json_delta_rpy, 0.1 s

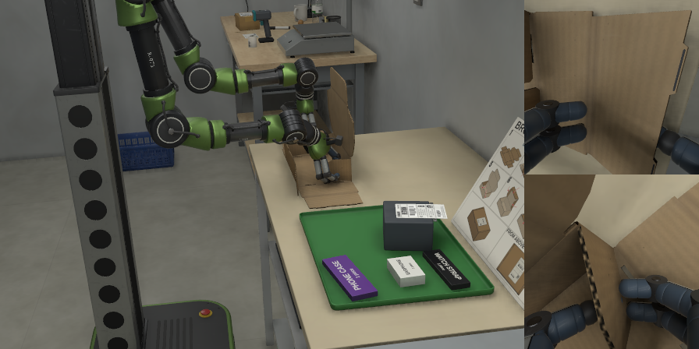R 582 -92 830, 45 -3 -89, -51 -83 -23, 0, tips 0 0 126, 12 15 127, -12 20 127. L 550 229 836, 1 -32 -95, -1 95 -32, 44, tips 0 31 130, 12 -30 131, -12 -29 131. Base. Camera 210 -1882 1589, 8 92 -38, 99 -11 -5

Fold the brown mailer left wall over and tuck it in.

{"left": {"position": {"x": 0.2, "y": -3.2, "z": 8.9}, "rotation": {"roll": -0.4, "pitch": 0.2, "yaw": 0.0}, "grip": 0.34}}
